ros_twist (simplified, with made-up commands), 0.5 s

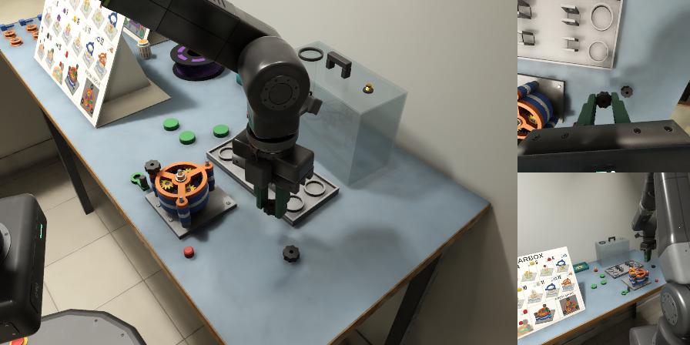R 560 -113 77, 0 0 -100, 59 -81 0, 25. Base. Camera 407 -542 567, 22 70 -68, 95 -31 -1

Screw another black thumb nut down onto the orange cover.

twist: {linear: {x: -0.111, y: 0.051, z: 0.070}, angular: {x: 0.00, y: 0.00, z: 2.19}}
gripper: {position: 0.000}
cmd_vel: {linear: {x: 0.000, y: 0.000}, angular: {z: 0.000}}
